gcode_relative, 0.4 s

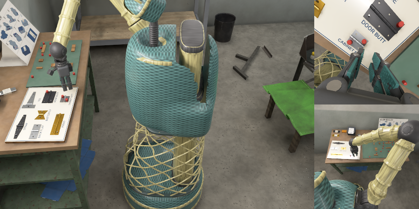R 542 -34 78, 0 0 -100, 47 -88 0, 24. Base. Camera -41 1354 1208, 4 -74 -67, -100 -5 0

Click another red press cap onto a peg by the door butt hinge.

G91 G1 X8.9 Y-96.0 Z0.5
